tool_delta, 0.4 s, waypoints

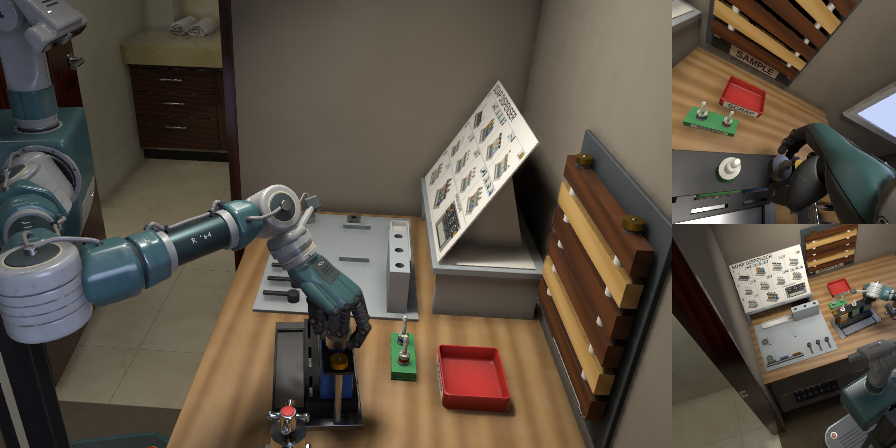R 14 602 762, 0 100 0, 90 0 -43, 43, tips 14 18 124, 23 76 125, 6 76 126, -10 40 65, -21 38 59. Base. Camera 750, 1 47 88, 100 -2 0

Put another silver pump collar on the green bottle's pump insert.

R506496448500500498503t501499500i500502500m500501499r500500501l500501501 B500500500
